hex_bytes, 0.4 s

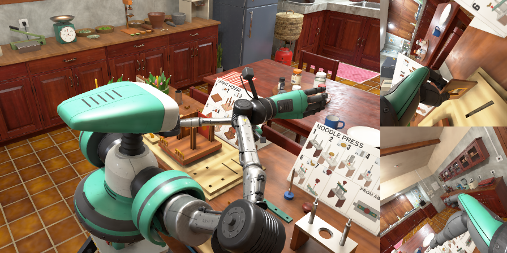R 318 389 850, 52 20 83, 84 -29 -45, 96, tips 15 -12 123, 21 106 124, 4 106 125, -13 107 122, -28 104 102. L 283 857 1302, -24 92 30, -79 0 -61, 3, tips 15 -36 125, 24 -54 126, 6 -54 126, -10 -40 66, -22 -39 59. Base. Camera 986, 0 51 86, 100 0 0

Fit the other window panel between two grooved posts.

8008008008008008000008008008008008008008008008008008008008008008007D67FE797800800800FFF80C7A27D67F88077EA8028037E08008007D880B8007D9800800800
